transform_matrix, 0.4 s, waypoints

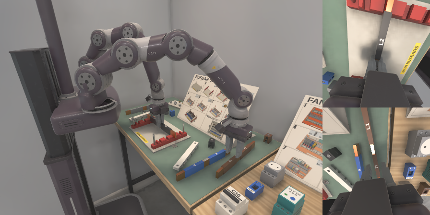R 508 -431 931, 0 0 -100, 30 -95 0, 30. L 354 -43 908, 0 -1 -100, -99 -17 0, 10. Base. Camera 60 -855 1361, 33 87 -38, 93 -37 -6
right matrix: 0.954 0.298 0.000 0.508 0.298 -0.954 0.003 -0.431 0.001 -0.003 -1.000 0.931; gripper: 0.030
left matrix: 0.167 -0.986 -0.001 0.354 -0.986 -0.167 -0.005 -0.043 0.005 0.002 -1.000 0.908; gripper: 0.010
base: 0.000 0.000 0.000

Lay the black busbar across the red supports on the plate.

right matrix: 0.959 0.285 0.000 0.531 0.285 -0.959 0.001 -0.422 0.000 -0.001 -1.000 0.925
left matrix: 0.166 -0.986 -0.001 0.354 -0.986 -0.166 -0.005 -0.043 0.005 0.001 -1.000 0.907; gripper: 0.000
base: 0.000 0.000 -0.001
